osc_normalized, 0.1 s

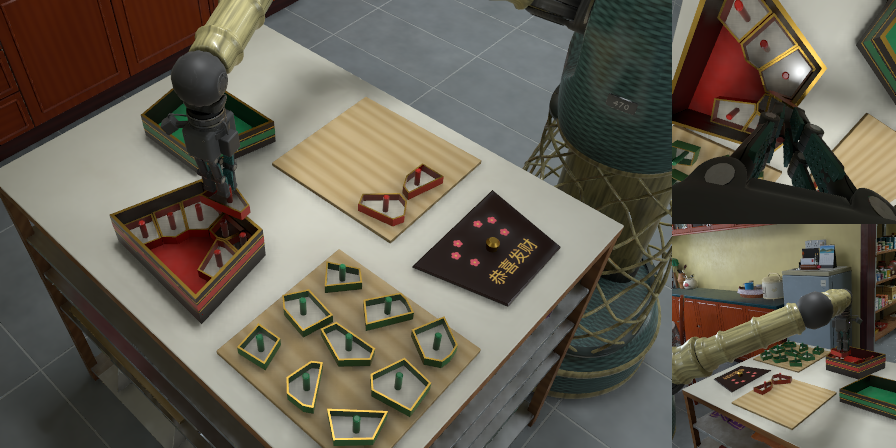R 830 -509 143, -2 0 -100, -99 -15 2, 11. Base. Camera 1444 212 1049, -54 -40 -74, -60 80 0

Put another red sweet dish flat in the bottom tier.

[0.134, -0.046, -0.006, -0.006, 0.001, -0.104, 1.00, 0.000, 0.000, 0.000]
